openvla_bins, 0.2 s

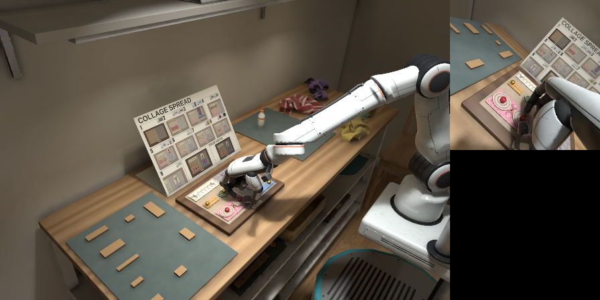R 52 169 1133, -3 84 54, -86 -29 41, 10, tips 24 44 155, 25 89 157, 9 62 97, -14 57 87, -31 56 78. Base. Camera 790, 3 -84 -54

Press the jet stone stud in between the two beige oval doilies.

128 128 128 128 128 128 20 128 128 128 128 128 128 128 128 131 128 128 129 128 128 128 128 128 128
